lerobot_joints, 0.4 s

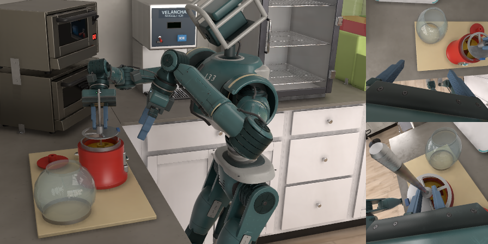R joints 76 31 -63 100 -88 73 -15, 481 2 1117, 11 64 -76, 98 -18 -1, 25. L joints 91 67 -55 127 -87 100 45, 397 253 1192, 41 -11 -90, -25 -97 0, 110. Torso joints 448. Base. Camera 692 1490 1672, -30 -89 -34, -95 31 2
{"right_j1.pos": 76.4, "right_j2.pos": 31.0, "right_j3.pos": -62.6, "right_j4.pos": 99.6, "right_j5.pos": -87.9, "right_j6.pos": 73.0, "right_j7.pos": -14.9, "right_grip.pos": 23, "left_j1.pos": 90.5, "left_j2.pos": 67.0, "left_j3.pos": -55.4, "left_j4.pos": 127.1, "left_j5.pos": -86.6, "left_j6.pos": 100.1, "left_j7.pos": 44.6, "left_grip.pos": 100, "t1.pos": 448.1, "forward.pos": 0.0, "left.pos": 0.0, "turn_left.pos": 0.0}

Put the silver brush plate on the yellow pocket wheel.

{"right_j1.pos": 74.1, "right_j2.pos": 31.6, "right_j3.pos": -63.8, "right_j4.pos": 100.6, "right_j5.pos": -90.1, "right_j6.pos": 71.0, "right_j7.pos": -15.7, "right_grip.pos": 1, "left_j1.pos": 90.5, "left_j2.pos": 67.0, "left_j3.pos": -55.4, "left_j4.pos": 127.1, "left_j5.pos": -86.6, "left_j6.pos": 100.1, "left_j7.pos": 44.6, "left_grip.pos": 100, "t1.pos": 448.1, "forward.pos": 0.0, "left.pos": 0.0, "turn_left.pos": 0.0}
